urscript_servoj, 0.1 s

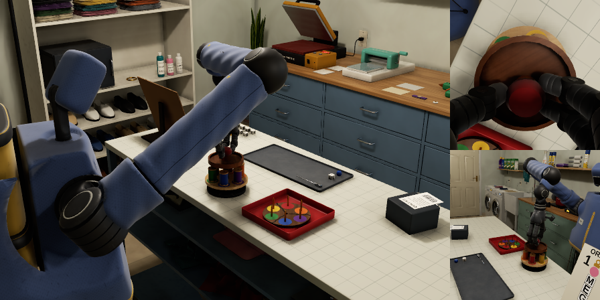R joints 123 0 -97 95 -79 32 145, 624 233 155, 0 0 -100, 75 66 0, 32, tips 0 -29 176, 15 24 177, -15 27 178. Torso joints 461. Camera -105 -1404 899, 38 84 -38, 91 -41 -2
servoj([2.1484, -0.0054, -1.6989, 1.6634, -1.3849, 0.5603, 2.5338])
rq_move(202)
set_thumb([0.000, -0.029, 0.176])
set_index([0.015, 0.024, 0.177])
set_middle([-0.015, 0.027, 0.178])
set_torso([0.461])

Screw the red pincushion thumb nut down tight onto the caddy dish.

servoj([2.1613, -0.0079, -1.7153, 1.6634, -1.3678, 0.5682, 2.5599])
rq_move(197)
set_thumb([0.000, -0.031, 0.176])
set_index([0.015, 0.026, 0.177])
set_middle([-0.015, 0.029, 0.178])
